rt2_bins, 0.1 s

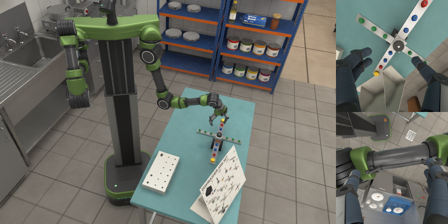R 253 -201 1658, 0 0 -100, 100 0 0, 126, tips 0 -75 146, 12 74 147, -12 74 147. L 286 673 1105, 0 0 -100, 1 100 0, 80, tips 0 49 146, 12 -48 146, -12 -48 146. Base. Camera 1565 55 2451, -72 14 -68, 16 99 3

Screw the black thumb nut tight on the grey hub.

1 128 128 128 128 128 128 0 128 128 128 128 128 128 128 128 128 128 128 128 128 128 128 93 128 128 128 128 128 128 128 128 128 128 128 128
